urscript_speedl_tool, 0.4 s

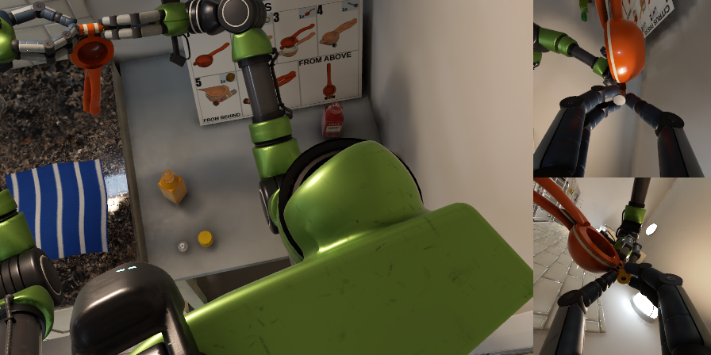R -274 864 580, -90 -27 -33, 42 -72 -55, 10, tips 0 -15 145, 12 11 146, -12 14 147. L -333 840 561, 92 26 30, -31 -1 95, 4, tips 0 11 145, 12 -12 145, -12 -8 146. Base. Camera 1347, 0 94 33, 100 0 0

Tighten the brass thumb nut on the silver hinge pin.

speedl(in_tool([-0.002, 0.002, -0.002, -0.01, 0.01, -0.92]), a=5) # right
rq_move(215) # right
set_thumb([0.000, -0.011, 0.000]) # right
set_index([0.000, 0.010, 0.000]) # right
set_middle([0.000, 0.011, 0.000]) # right
speedl(in_tool([0.002, -0.001, 0.000, 0.00, -0.04, -0.84]), a=5) # left
rq_move(255) # left
set_thumb([0.000, 0.000, 0.000]) # left
set_index([0.000, 0.000, 0.000]) # left
set_middle([0.000, 0.000, 0.000]) # left
set_base([0.000, 0.000, 0.000])
